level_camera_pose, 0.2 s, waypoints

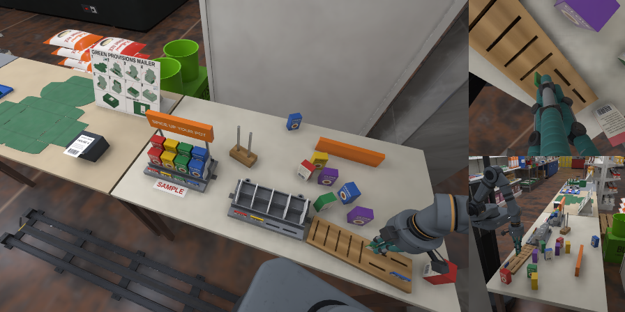R 465 725 164, 1 100 0, 44 0 90, 10. Base. Camera 815, 0 81 59, 100 0 0
R616681291501600500544500590010 B500500500

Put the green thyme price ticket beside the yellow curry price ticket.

R603681295500600500541500591008
